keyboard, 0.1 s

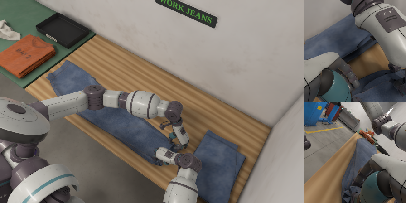R 102 1320 553, -13 97 22, -79 -23 57, 0, tips 22 50 152, 30 71 154, 6 70 154. L 183 1306 642, -26 96 6, -80 -25 55, 25, tips 21 -36 153, 30 -80 154, 6 -81 155. Base. Camera 1348, 4 81 58, 100 -4 0

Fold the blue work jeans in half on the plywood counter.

R> x1 L> d1 z3 thumb 0 -3 0 index 0 3 0 middle 0 1 0
